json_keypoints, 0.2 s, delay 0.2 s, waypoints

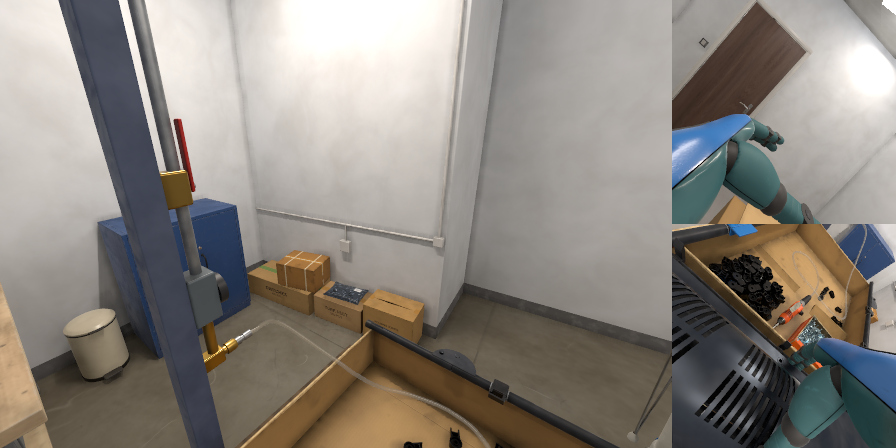R 564 -625 58, 21 24 -95, -77 -57 -31, 96, tips 15 -24 117, 21 111 121, 4 112 122. L 618 254 395, 95 -30 -3, -30 -95 -8, 96, tips 15 12 123, 21 -106 124, 4 -106 125. Base. Camera 372 -1213 552, -94 10 -33, 12 99 -3
{"right": {"points": [538.6, -652.8, 172.2, 607.9, -591.8, 76.1, 519.1, -657.3, 40.4], "thumb": [15.5, -24.1, 117.1], "index": [20.7, 110.7, 121.1], "middle": [3.6, 112.2, 122.3]}, "left": {"points": [503.3, 289.7, 398.3, 600.6, 199.0, 390.5, 635.1, 309.4, 399.9], "thumb": [15.1, 12.0, 123.1], "index": [21.2, -105.6, 124.2], "middle": [4.0, -106.2, 125.3]}, "base": [0.0, 0.0, 0.000]}

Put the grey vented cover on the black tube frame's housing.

{"right": {"points": [539.0, -650.2, 175.4, 608.1, -590.0, 78.6, 519.0, -655.5, 43.7], "thumb": [12.5, -4.1, 123.1], "index": [20.1, 96.3, 125.2], "middle": [4.9, 97.9, 124.5]}, "left": {"points": [503.0, 291.1, 398.1, 600.3, 200.3, 390.5, 634.8, 310.6, 399.8]}, "base": [0.7, 0.1, -0.001]}
